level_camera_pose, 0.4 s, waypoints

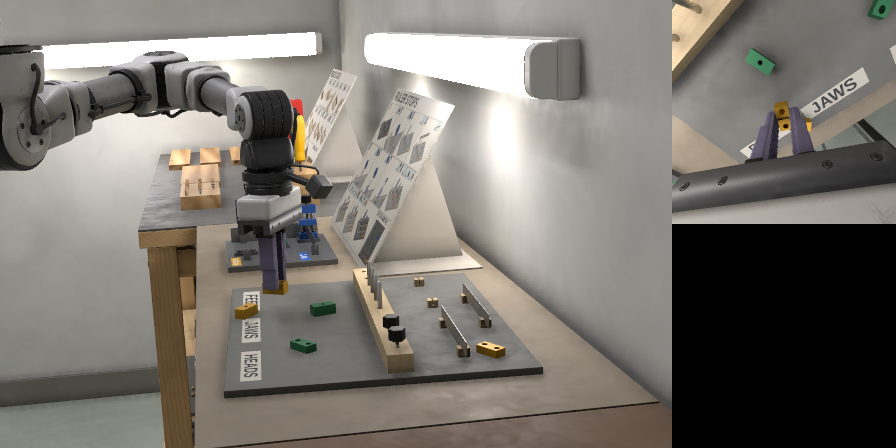R -101 344 1277, 0 100 -1, -35 -1 -94, 16. Base. Camera 404, -1 21 98, 100 5 0
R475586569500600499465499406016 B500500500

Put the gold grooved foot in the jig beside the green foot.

R466584610501600500487500401000
